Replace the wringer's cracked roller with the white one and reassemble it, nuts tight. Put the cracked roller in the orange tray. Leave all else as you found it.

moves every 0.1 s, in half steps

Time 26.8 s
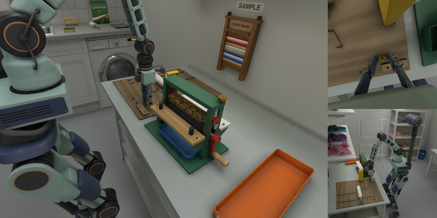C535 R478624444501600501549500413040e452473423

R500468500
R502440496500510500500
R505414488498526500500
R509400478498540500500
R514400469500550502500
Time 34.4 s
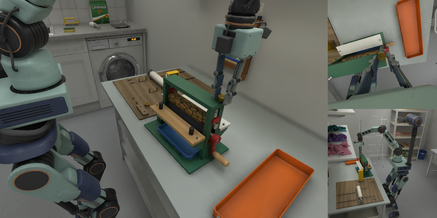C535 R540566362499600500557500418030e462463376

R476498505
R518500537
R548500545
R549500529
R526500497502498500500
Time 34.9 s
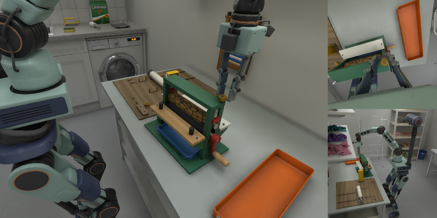C535 R547566367499600499557500418030e465466378

R484500465
R450500455
R449500473
R474500505
R518500537
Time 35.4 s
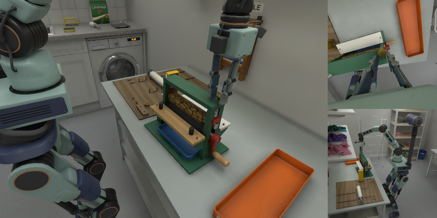C535 R539566362500600500557500418030e459461376

R550500545
R549500529
R524500497
R484500463
R452500455
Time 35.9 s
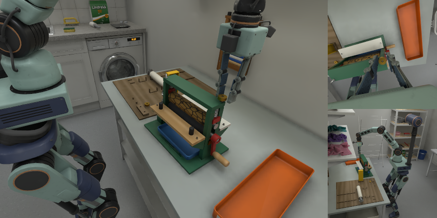C535 R544566364499600500558501418030e464465377

R449500473
R472500502
R516500537
R550500545
R550500531
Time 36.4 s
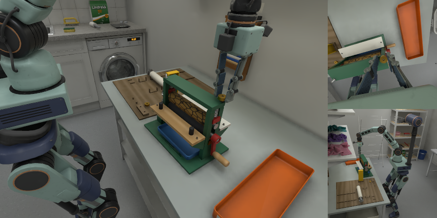C535 R545566367499600499557500418030e463464377

R524500497
R484500463
R452500455
R449498473
R474498503
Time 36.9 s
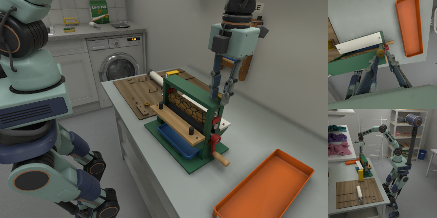C535 R539566361500600500557500418030e460461375

R516500537
R550502545
R549502529
R524502495
R484500463
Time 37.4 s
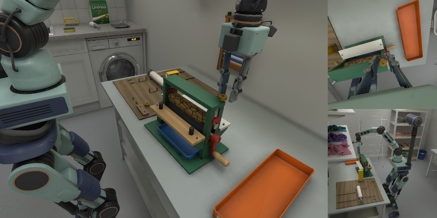C535 R547566366499600500558500418030e465466377

R452498457
R449498473
R472498502
R516500537
R550500545
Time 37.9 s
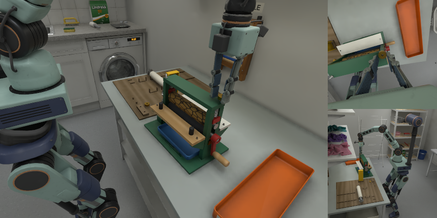C535 R542565364500600499557499418031e460462376

R551500529
R526500497
R482500463
R450500455
R449500473
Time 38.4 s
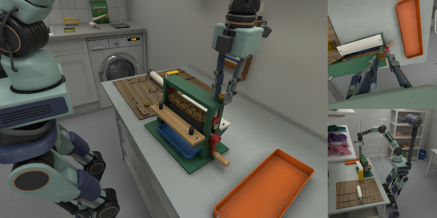C535 R540565362500600500557501418030e462463375

R474498507
R516500537
R550500545
R551500529
R524502497
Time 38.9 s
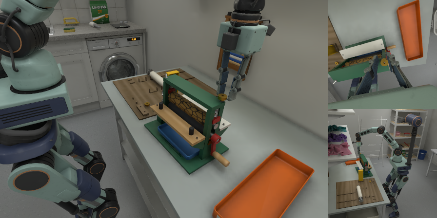C535 R547565367499600499557500418030e464465377

R482500463
R450500457
R449500473
R476498507
R518500537
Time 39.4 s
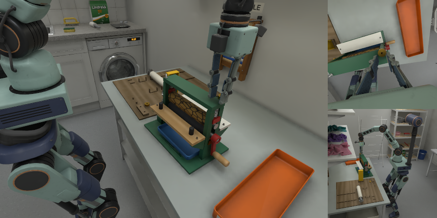C535 R539565363500600500557500418030e459461375

R550500543
R547502529
R522502495
R482500463e490490493
R452500453
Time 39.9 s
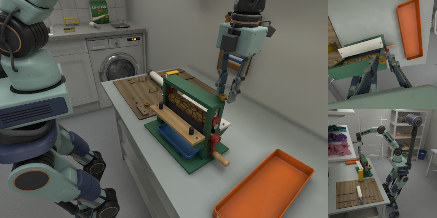C535 R543566364499600500558501418030e464465376

R462498464
R487498479
hold
hold
R504498500
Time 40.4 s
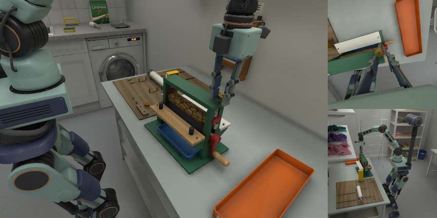C535 R539565360499600500558501418030e461462375

R504498502
R498498508
R495498516
R509498521
R527500521
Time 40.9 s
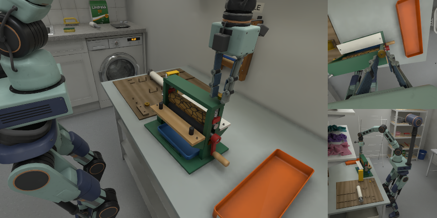C535 R541565363500600500557500418030e460461376

R523502513
hold
hold
R500500500500500500488
hold
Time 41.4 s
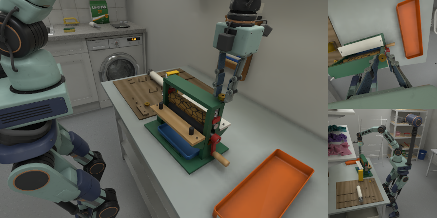C535 R543565364499600500557500418026e462463377

hold
hold
hold
hold
R500500500500492500490
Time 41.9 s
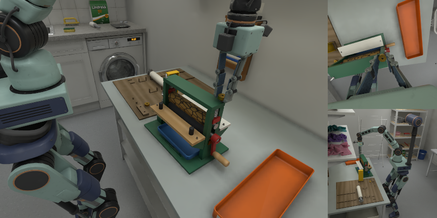C535 R543565364499600500558500419025e462463377

R500498500500454500500
R500496500500414500500
R500494500502396500500
R500494500502400500500
R500498500502436500500
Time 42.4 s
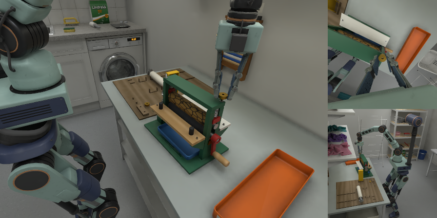C535 R543564364499600500598501482025e462463372

R500500500500476500500
hold
hold
R498486500
R494474500500502500500
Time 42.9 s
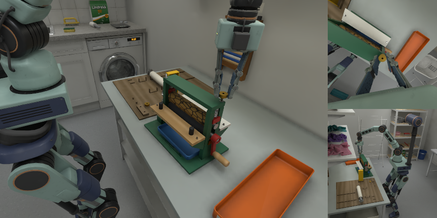C535 R543562364499600499599501486025e461462371

R472470500500506500500
R444474505500510500500
R415482509500514500500
R397492514500518500500
R395504522500522500500
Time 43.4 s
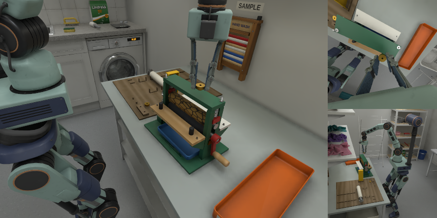C535 R523558367501600500596499474025e446451373

R398512531500524502500
R402520537500524504500
R406528543500526502500
R413536549502526502500
R421544558502528502500
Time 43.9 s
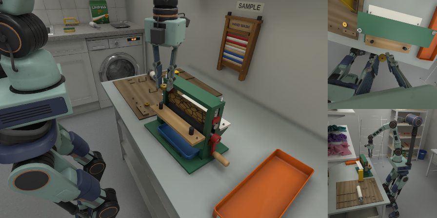C535 R497566379500600500587500451025e428443377

R430552564500528502500
R438556569500528500500
R450560571500528500500
R460564574502528500500
R472570577502526500500
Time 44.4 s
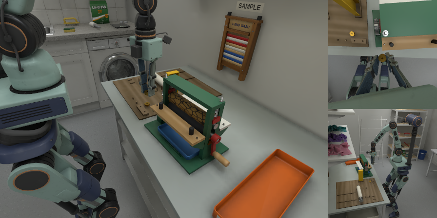C535 R483582399500600500571499430025e428444383

R480572577502526500500
R488572577502526500500
R494574576502524500500
R502578574502522500500
R508580573502518500500
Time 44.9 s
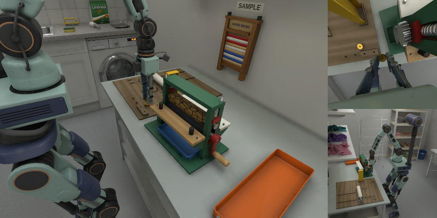C535 R482603419500600500554500416025e444454399

R514580569502514498500
R517580563502510498500
R514568543
R509552523
R504538506
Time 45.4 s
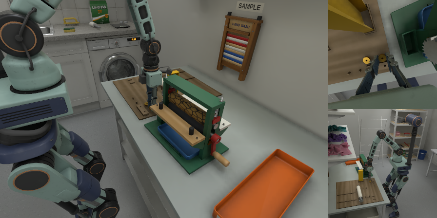C535 R485622431500600501549500413025e456469414

R500526500
R500512500500500500500
hold
R500502500
hold
R500502500500500500515
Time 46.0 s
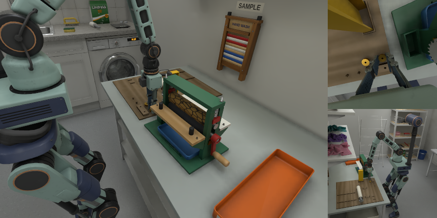C535 R485624431500600501549500413025e458472415

hold
hold
hold
R500496500
R500478500
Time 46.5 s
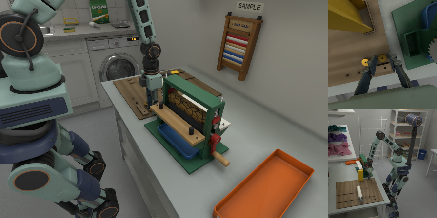C535 R485624431500600501549500413040e458472415

R500456498500502500534
R500430496500514500500
R500410494500526500500
R503402490500536500500
R503400482498544502500
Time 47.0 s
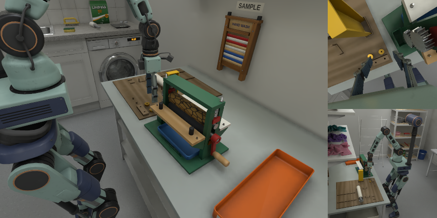C535 R485602429501600501529501404074e446458409

R507402474498548502500
R512404467500550502500
R516410457500552502500
R521414449498556500500
R529420443498556500500
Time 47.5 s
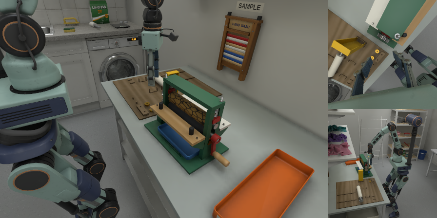C535 R489577418501600500481501402074e430447398

R535428438500556502500
R544438430500554502500
R552446431498552502500
R560454431498550500500
R566464431498548500500
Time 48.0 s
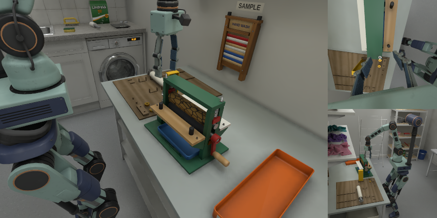C535 R503561399500600500436501423074e427444391

R572476434498542500500
R575486438500536500500
R573504448500526500500
R564520459498516500500
R541526478
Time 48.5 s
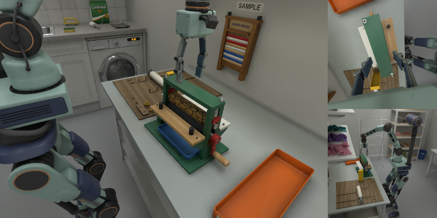C535 R521561385499600500418499442074e442451393

R517524491
R504514498
R500506500500500498500
R500500500
hold
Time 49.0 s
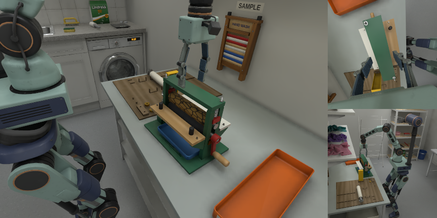C535 R522563384500600500418500442074e445453393

hold
hold
R500514500
R500530500500500498500
R500534500
R498526500
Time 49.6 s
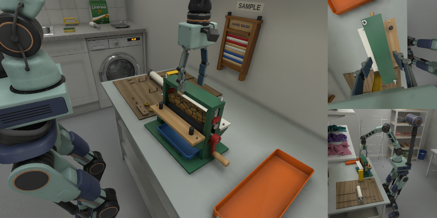C535 R522568384501600500418500442074e446454394

R498514502
R500506502
hold
R500500500500500500460
R500498500500500500460
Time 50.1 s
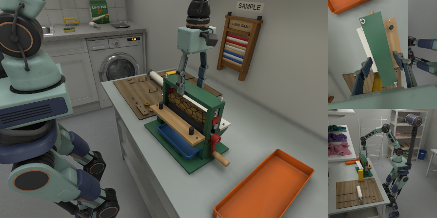C535 R522570385501600500418500442072e447454394

R500498500500500500460
R500500500500500500460
R500500500500500500490
R500500500500500500490
R500500500500500500490
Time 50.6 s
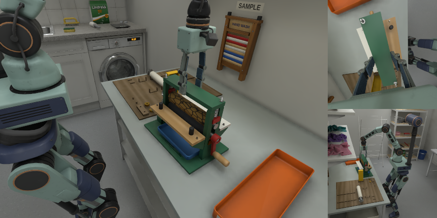C535 R522570385501600500418500442057e447454394

hold
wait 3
R500486500
R500470500
R502458500
R500456500
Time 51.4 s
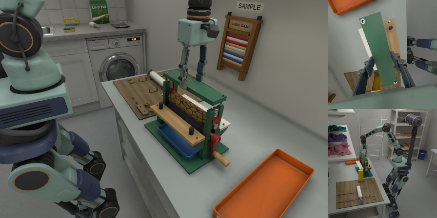C535 R522564385501600500418500442057e445453394

R500460500
R500464500
R494472508
R487478517
R474482533
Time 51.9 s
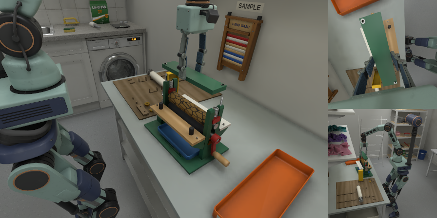C535 R520557387501600500418500443057e441450393

R464484544
R453488558
R448490565500502500500
R444494569500502502500
R442498573
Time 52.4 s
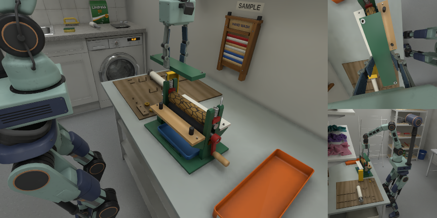C535 R507555404501600499418500443057e430446394

R442500573
R442502573502502500500
R444504567
R448506565
R448508563500502502500
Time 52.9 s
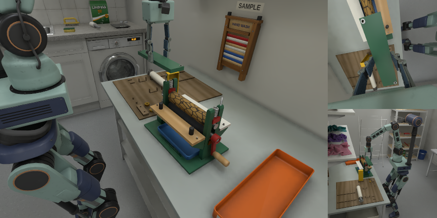C535 R492557423501600500417501445057e421443394

R451510561
R453510560
R453510558502502500500
R455514556
R455516558
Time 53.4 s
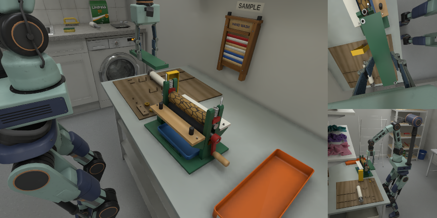C535 R479561440501600500416501446057e418443397

R457516556500502500500
R457516554
R457518550
R457520552
R461522550500502502500
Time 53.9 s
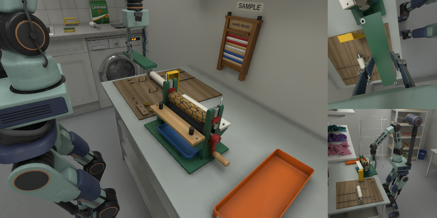C535 R468567455501600500415500447057e417445404

R461524550
R461526548e490512536
R461528548502502500500
R461528546
R464530544
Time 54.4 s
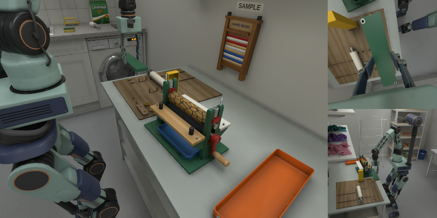C535 R458576468500600500414500449057e416449414

R466534544
R468536542500502500500
R468538540
R468540538
R470542534
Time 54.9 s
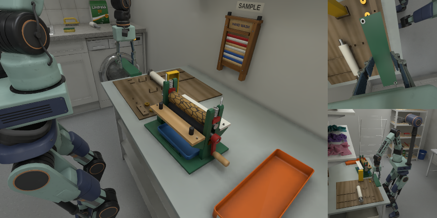C535 R449587479500600500414500449057e415455426

R474544533
R476546531502502500500
R477548527
R481550525
R485552521
